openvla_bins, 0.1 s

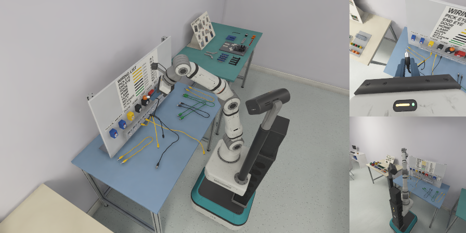R -104 -97 1020, -59 53 60, 5 -72 69, 13. Base. Camera 1254, 0 -69 -72

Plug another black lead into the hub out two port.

127 133 119 127 125 129 0 128 128 128
